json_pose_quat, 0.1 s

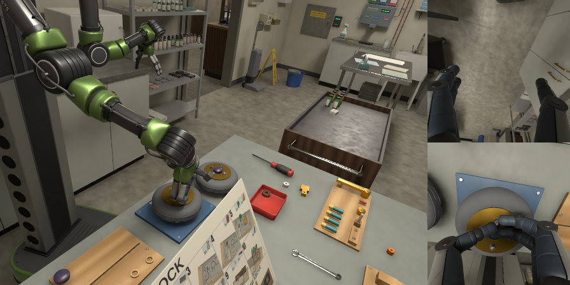R 645 -226 74, 0 0 -100, -10 -100 0, 1, tips 0 -12 130, 12 8 131, -12 5 130. L 166 550 194, 4 13 -99, -98 17 -1, 126, tips 0 75 145, 12 -74 147, -12 -74 147. Base. Camera 816 -837 648, -14 85 -50, 97 23 12
{"right": {"position": [0.645, -0.226, 0.074], "rotation": [0.001, 0.999, -0.049, 0.000], "gripper": 0.001, "thumb": [0.000, -0.012, 0.130], "index": [0.012, 0.008, 0.131], "middle": [-0.012, 0.005, 0.130]}, "left": {"position": [0.166, 0.550, 0.194], "rotation": [0.057, -0.642, 0.764, 0.040], "gripper": 0.126, "thumb": [0.000, 0.075, 0.145], "index": [0.012, -0.074, 0.147], "middle": [-0.012, -0.074, 0.147]}, "base": [0.000, 0.000, 0.000]}

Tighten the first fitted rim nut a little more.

{"right": {"position": [0.645, -0.224, 0.073], "rotation": [0.001, 0.968, -0.252, -0.001], "gripper": 0.000, "thumb": [0.000, -0.003, 0.125], "index": [0.012, 0.003, 0.127], "middle": [-0.012, 0.003, 0.127]}, "left": {"position": [0.166, 0.549, 0.194], "rotation": [0.057, -0.642, 0.763, 0.039]}}
